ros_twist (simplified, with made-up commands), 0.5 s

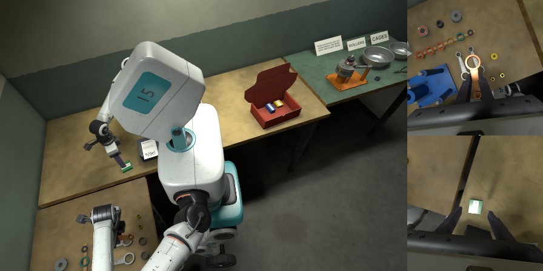R 436 -190 888, 0 0 -100, 43 -90 0, 79. L 367 211 952, 21 0 -98, 0 -100 0, 21. Base. Camera -22 464 1895, 2 -60 -80, -100 7 -7

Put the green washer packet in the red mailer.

right_twist: {linear: {x: -0.002, y: -0.002, z: -0.076}, angular: {x: 0.00, y: 0.00, z: -0.02}}
right_gripper: {position: 0.079}
left_twist: {linear: {x: 0.000, y: 0.000, z: 0.000}, angular: {x: 0.00, y: 0.00, z: 0.00}}
left_gripper: {position: 0.017}
cmd_vel: {linear: {x: 0.000, y: 0.000}, angular: {z: 0.000}}
